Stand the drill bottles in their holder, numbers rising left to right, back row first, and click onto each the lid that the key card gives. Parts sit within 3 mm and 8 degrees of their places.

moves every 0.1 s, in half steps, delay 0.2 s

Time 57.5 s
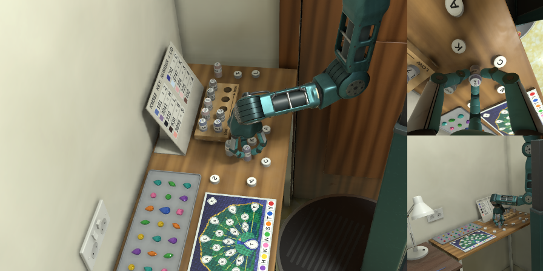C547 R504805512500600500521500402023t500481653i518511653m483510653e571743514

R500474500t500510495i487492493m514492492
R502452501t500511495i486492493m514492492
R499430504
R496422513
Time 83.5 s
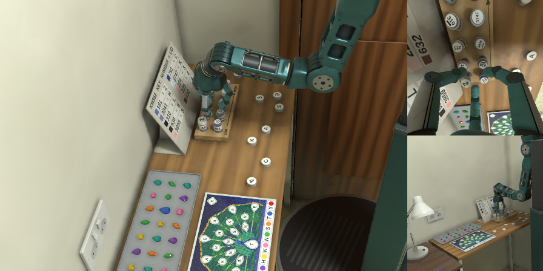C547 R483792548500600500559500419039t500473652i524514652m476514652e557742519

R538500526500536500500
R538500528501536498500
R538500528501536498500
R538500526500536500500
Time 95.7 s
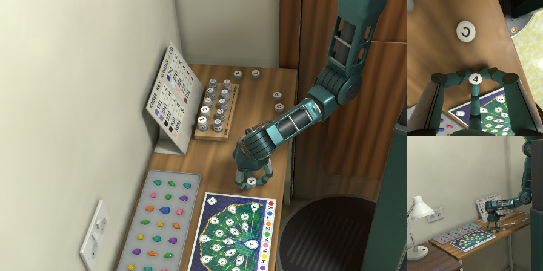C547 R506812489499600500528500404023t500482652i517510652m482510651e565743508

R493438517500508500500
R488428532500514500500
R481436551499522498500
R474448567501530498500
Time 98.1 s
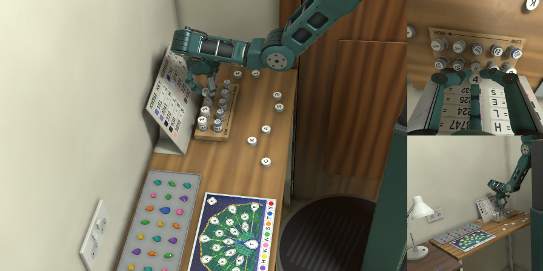C547 R477790563500600500442500419022t500482652i517510652m482510651e529729529

R504506499
R504518499
R502532499
R500532500
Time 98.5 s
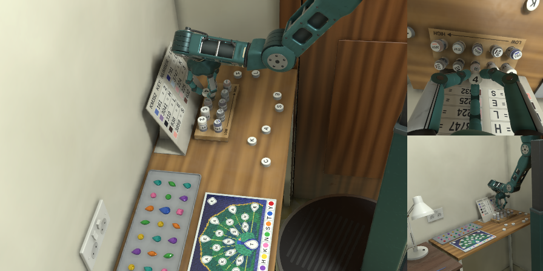C547 R477792563500600500442500419022t500482652i517510652m482510651e530730529

R500526500
R500520500
R500516500
R500508500
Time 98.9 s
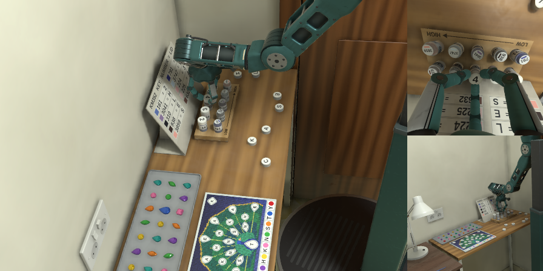C547 R477798563500600500442500419022t500482652i517510652m482510651e529729529

hold
R500502500
hold
R500504500t500513494i484490491m515491492
R500508500t500522488i473484481m526485483
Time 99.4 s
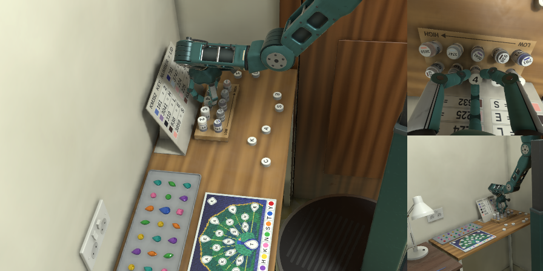C547 R477799563500600500442500419022t500482652i517510652m482510651e529729529

R500516500t500528482i466480472m534480474
R500526500i466480473
R500532500t500528483i468480475m534480474
R500530500i467481475
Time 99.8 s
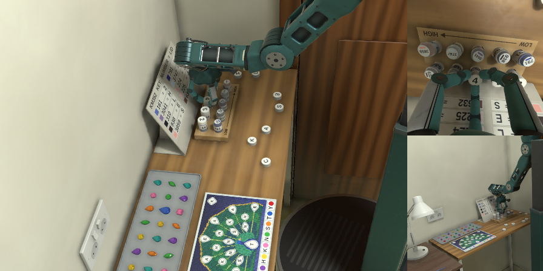C547 R477800563499600500442500419020t500483651i516509650m483510651e528728529

R502526499
R502512501
R500496500
R500488500
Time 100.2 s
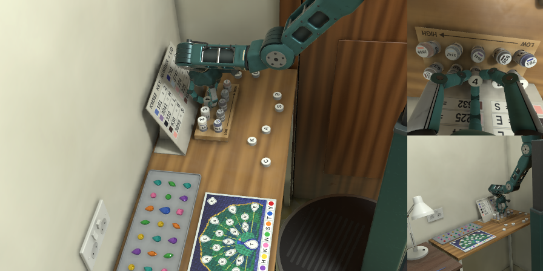C547 R477800563499600501442500419020t500483651i516509650m483510650e528728529

R502484499
R502486499
hold
hold
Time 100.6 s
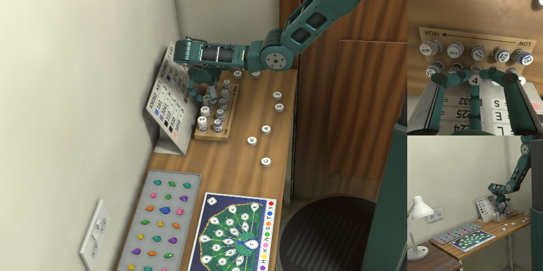C547 R477798563500600500442500419021t500483651i516509650m483510651e529729529

hold
hold
hold
R502508499t500515492i481489489m519489489
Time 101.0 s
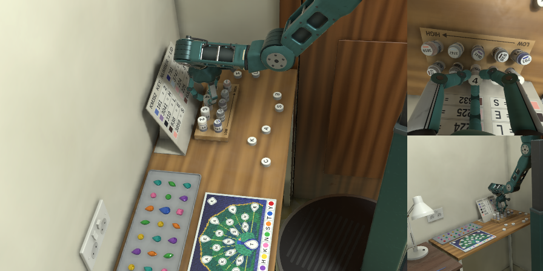C547 R477798563500600500442500419021t500483651i516509650m483510651e529729529

R502518499t500501500i499500500m501500500
R500514500t500499500i501500500m499500500
Rt500499500i501501500m499500500
R500504500t500498500m499501500
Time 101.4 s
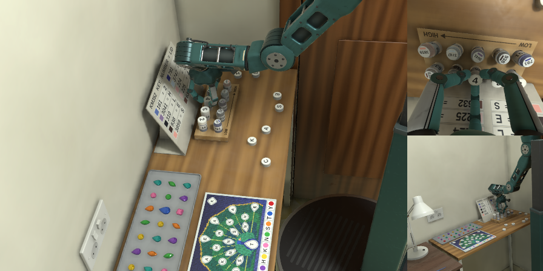C547 R478800563500600500442500419023t500482651i517510651m481511651e529729529

Rt500498500i501501500m498501500
R500500500t500493500i505503500m496503500
R500492500t500493501i506504501m495503501
R503472503i505503501m497502501
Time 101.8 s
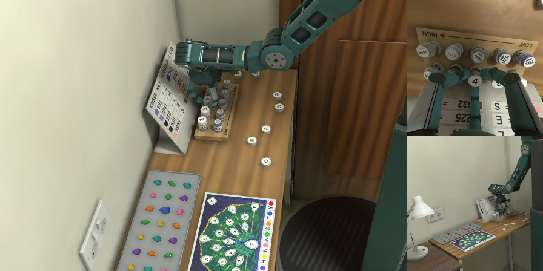C547 R477800563500600500442500419030t500478651i519511651m479512651e529729529

R509458511500502500500
R533468535500508500500
R559486560500514500500
R574498574500518500500
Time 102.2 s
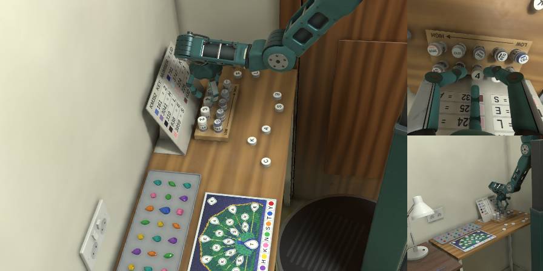C547 R481794566500600500440500420039t500473652i524514652m476514652e532731530

R579500578500518500500
R577500577501518498500
R575500577501520498500
R575504577500520500500
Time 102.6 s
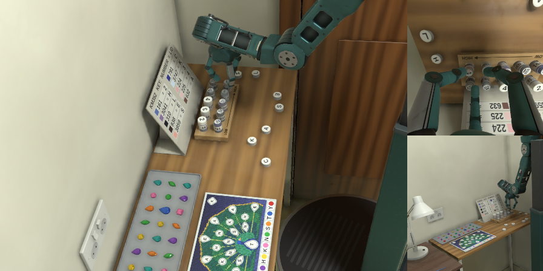C547 R497793583500600500429499429039t500473652i524514652m476514652e541734536

R576510575500520500500
R569526569501518498500
R556542556502514499500
R533552535
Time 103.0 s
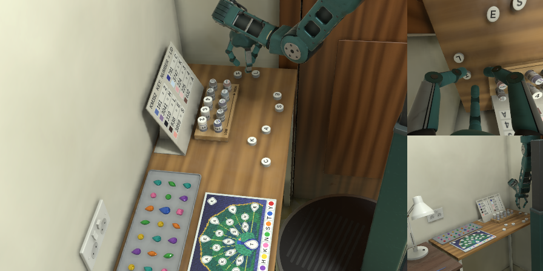C547 R513796599500600499420499440039t500473652i524514652m476514652e546734543

R514548515502504501500
R503528503
R500510500
hold
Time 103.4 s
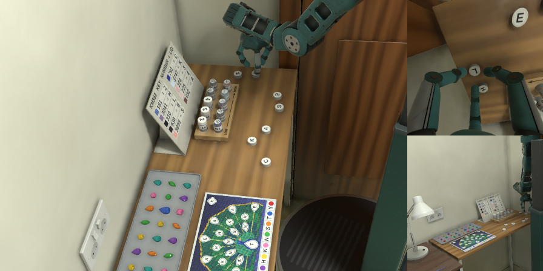C547 R518805604499600500417499444039t500473652i524514652m476514652e547732546

hold
R500514500
R499528502t500503500i498499500m502499500
R499534502t500505500i496498500m504498500
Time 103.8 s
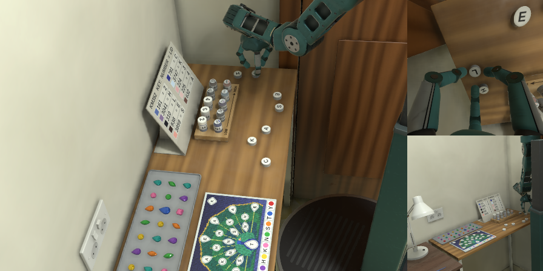C547 R518807604499600500417500444039t500473652i524514652m476514652e546732546

R500530500m504498500
R500516500t500505500i496498500m504498500
R500502500t500505500i496498500m504498500
Ri496498500m504498500
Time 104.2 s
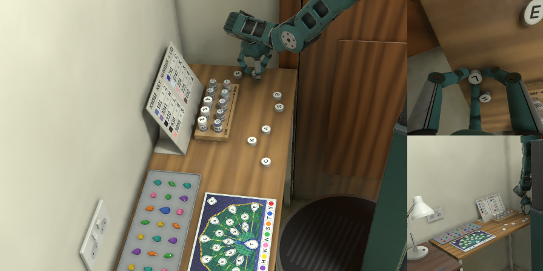C547 R518812604500600500417500444030t500478652i521512652m479512652e545731548

Rt500505500i496498500m504498500
Rt500502499i498499499m502499499
Rt500505497i493496496m507496496
R500502500t500509495i488493493m512493493
R498494499t500511495i486492493m513492493
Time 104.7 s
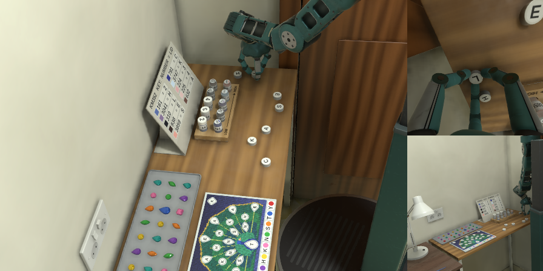C547 R518812604499600500417500444024t500481652i518511652m482510652e545731548

R498476499t500510496
R497456497501498498500i487493494m512493494
R487438488499496498500
R475428478498492499500
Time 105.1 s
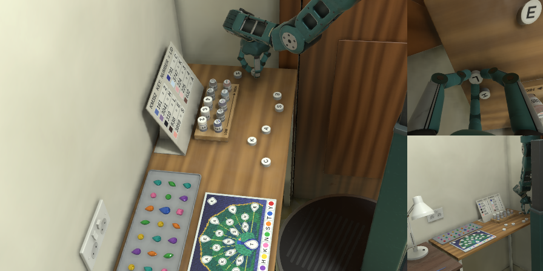C547 R517807604500600500418500443022t500482652i518510651m483510652e546732546

R456434464500488500500
R441448453500484500500
R429464445500482500500
R425478442500480500500
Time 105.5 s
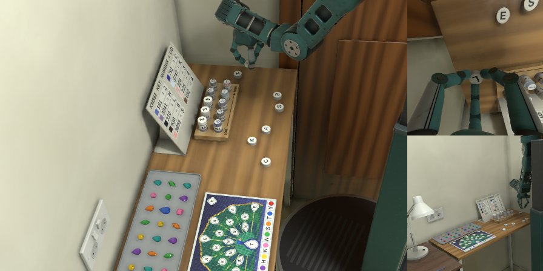C547 R509793597500600500423500436022t500482652i518510652m483510652e544733542

R422488441500480500500
R424496440498480499500
R429500443498480501500
R434500449499482502500
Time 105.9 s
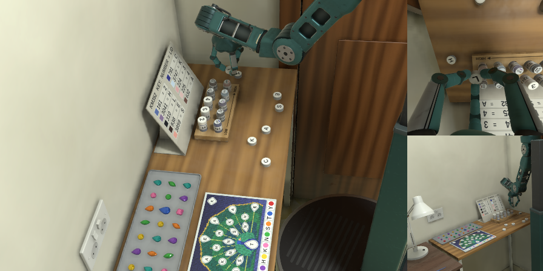C547 R492790584501600500433501426022t500482652i518510652m483510652e537732537

R446500459500488500500
R461500470500492500500
R480500484
R493500494498498501500
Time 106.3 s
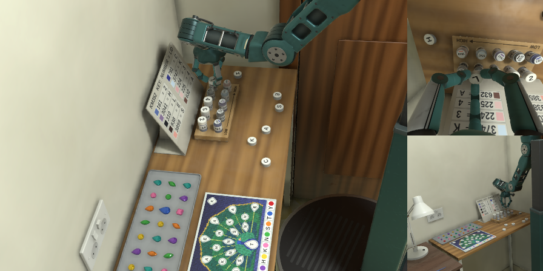C547 R480790574501600501441501419022t500482652i518510652m483510652e530729534

hold
hold
R503502503
R503504505
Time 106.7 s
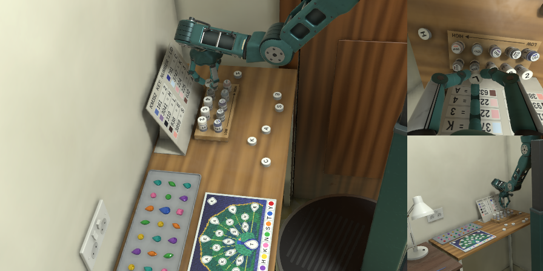C547 R479790573500600500442500419022t500482652i518510652m483510652e530728534

R501518502
R502532501
R502532501
R500526500
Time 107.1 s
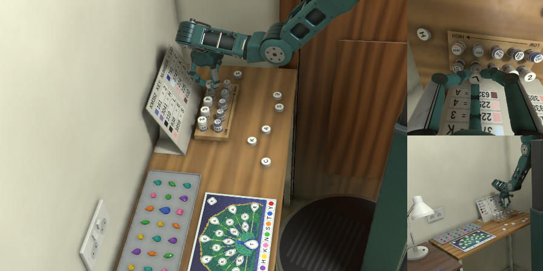C547 R480794574500600499442500419022t500482652i518510652m483510652e530728534

R500520500
R500516500
hold
R500502500
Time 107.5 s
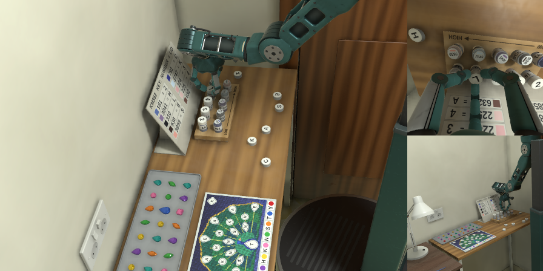C547 R480799574500600499442500419022t500482652i518510652m483510651e529728534

hold
hold
R500510500t500517491i478487487m521488488
R500518500t500526484i467481476m532482477
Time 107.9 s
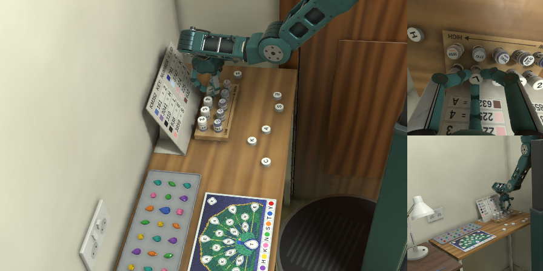C547 R480799574500600500442500419022t500482652i518510652m483510651e529728534

R502524501t500528482i465479472m534481473
R502530499m534481474
R501532498i465480473
R501526498t500526484
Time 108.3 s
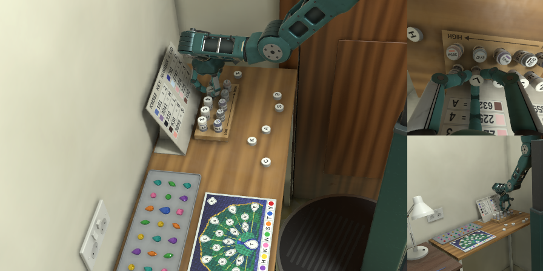C547 R480801574499600500442500419020t500484650i517510651m484509650e528727535

R502512499i465480474
R502496499
R501488498
R501482498
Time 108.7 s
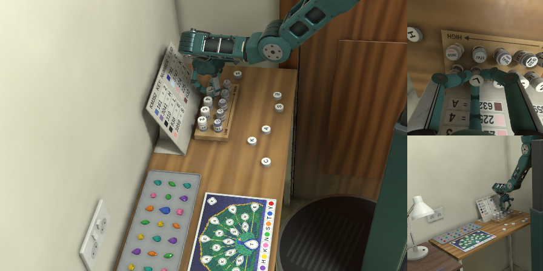C547 R480800574500600500442499419020t500484650i517510651m483510651e529727535

hold
R502494499
hold
hold
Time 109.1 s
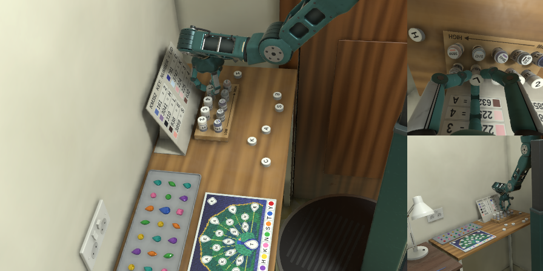C547 R480798574500600500442500419020t500484650i517510651m484509651e529728534

hold
hold
R502508501t500514493i480488489m519489489
R500514500t500501500i499500500m501500500
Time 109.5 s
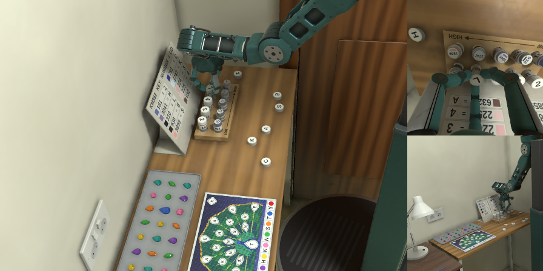C547 R480798574500600500442500419020t500484650i517510651m484509651e529728534

R500512500t500499500i501500500m499500500
Rt500499500i501501500m499501500
Rt500499499i501501499m499500499
Rt500498499i502501499m499501499
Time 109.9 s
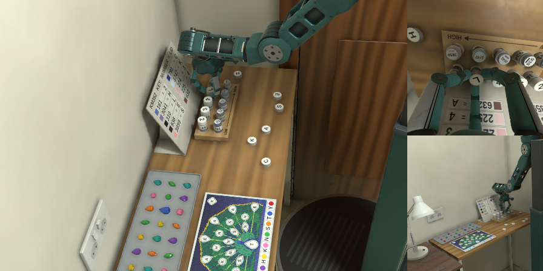C547 R480800574500600500442500419025t500482651i519511652m481511651e529727535

R500498500t500493500i504502500m495503500
R500492500t500492501i504502501m494503501
R502474499t500494502m496502502
R509460492500498500500t500497501
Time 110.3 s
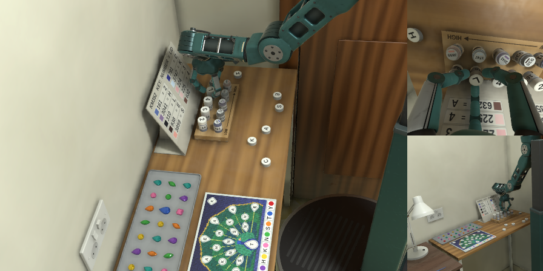C547 R480799574500600500442500419035t500476651i523513652m478513651e529728534

R534468470500494500500
R559486449500490500500
R574496434500488500500
R579500430500488500500
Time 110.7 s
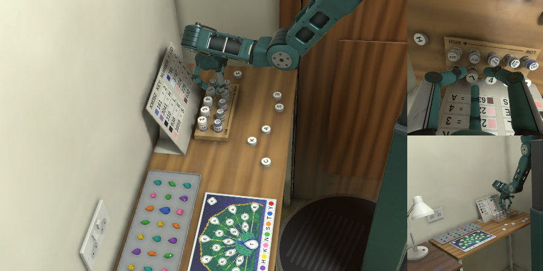C547 R487793568500600500445500416039t500473652i524514652m476514653e539734529

R581502430500486500500
R579502432501486498500
R579506432501484498500
R576512433498482499500
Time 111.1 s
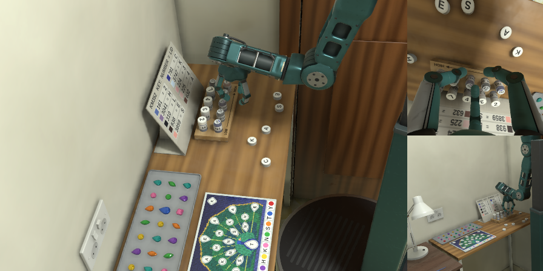C547 R504793553500600501454500411039t500473652i524514652m476514653e559742519

R568530441498484499500
R554546453498488499500
R534552470498492499500
R514548488
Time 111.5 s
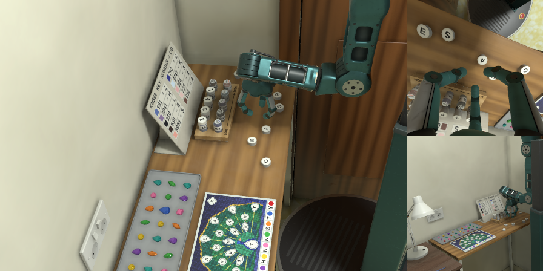C547 R519799540500600500465500406039t500473652i524514652m476514653e578743514

R503530497500498500500
hold
hold
hold
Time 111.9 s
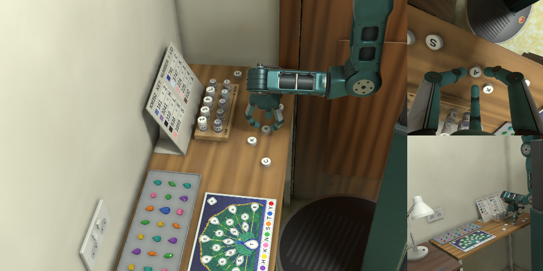C547 R521806539500600500467500406039t500473652i524514652m476514653e580743514

R498514499
R498528499t500502500i498499500m503498500
R498532499t500504500i496498500m505497500
R498528499
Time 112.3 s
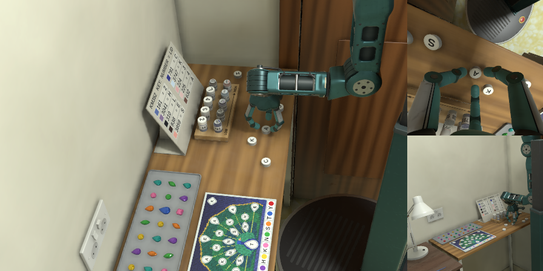C547 R521809539500600500467500406038t500473652i524514652m476514653e580743514

R500516500t500504500i496498500m505497500
Rt500504500i496498500m505497500
Rt500504500i496498500
Rt500504500i496498500m505497500
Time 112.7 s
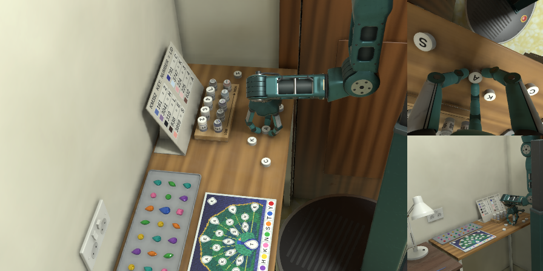C547 R520812538499600500467500406027t500478652i519511652m482510653e579743514

Rt500501500i498499499m503498499
R504502499t500505498i493496496m508495496
Rt500509496i487493494m513493493
R502496501t500510495i486492493m514492492
R499476502m513493493
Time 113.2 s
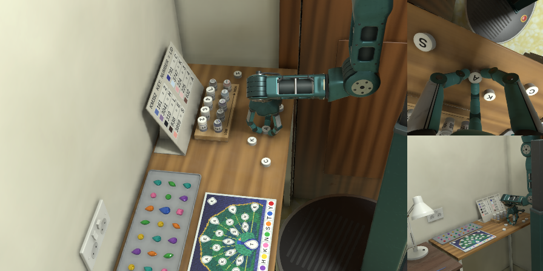C547 R520812538500600500467500406023t500480652i518510652m484509652e579743514

R497454503
R490438514500502500500
R480430525500504500500
R464434544500504500500
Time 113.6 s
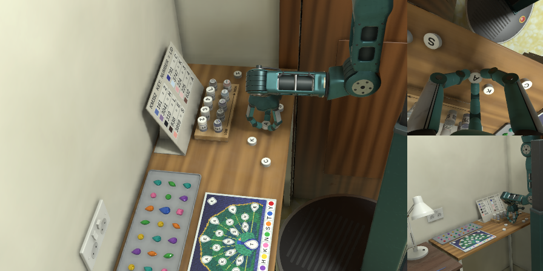C547 R519803540500600500466500406022t500480652i518510652m484509652e579743514

R449446560500504500500
R440464570500504500500
R438480573
R438490575
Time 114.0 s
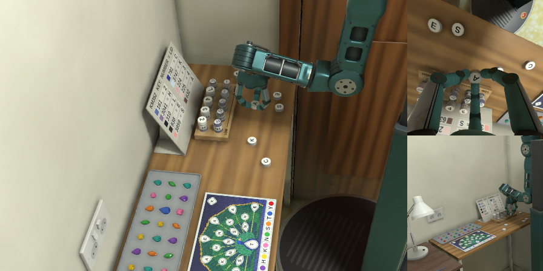C547 R509792551499600500463500407022t500480652i518510652m484509652e566743517

R435494577
R435498577500498500500
R438500575
R441500572502496501500
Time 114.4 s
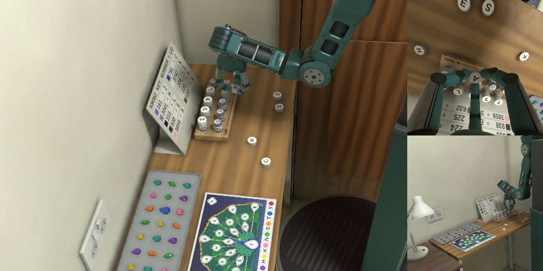C547 R496790568500600499464499407022t500480652i518510652m484509652e549739526

R445498565
R455498551502498501500
R468498538502498501500
R484500520
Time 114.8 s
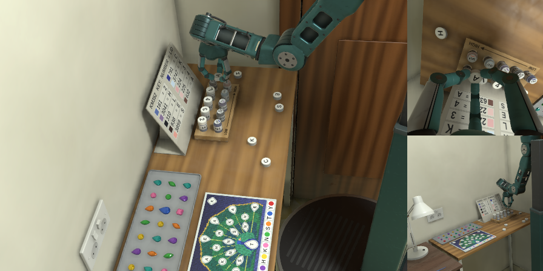C547 R484790582500600500466500406022t500480652i518510652m484509652e536731535

hold
hold
hold
hold
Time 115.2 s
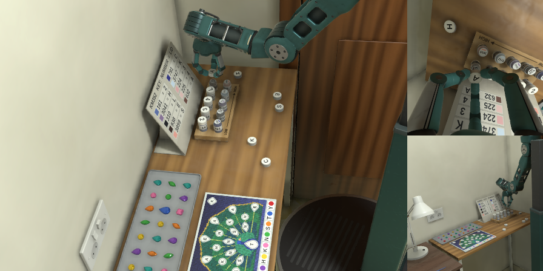C547 R482790585500600500466500406022t500480652i518510652m484509652e534730537

R498518499
R498536499
R498534499
R498526499
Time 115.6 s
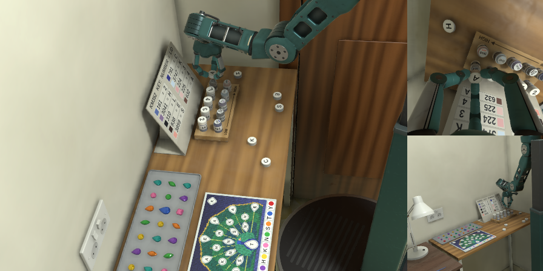C547 R481794585500600500466500406022t500480652i518510652m484509652e533729537

R500520500
R500516500
R500508500
hold
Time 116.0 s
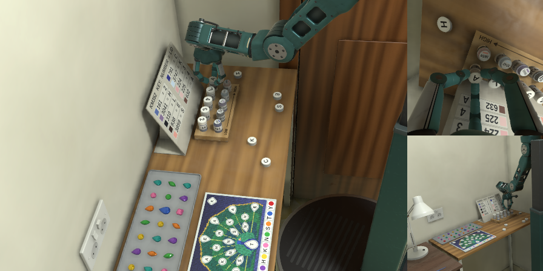C547 R481799585500600500466500406022t500480652i518510652m484509652e532729537

hold
Ri487491493m512494494
R500504500t500513494i483489490m516491491
R500510500t500522488i472483481m527485482
R500516500t500528482i465479472m534481472
R501524498i465479472m534481472
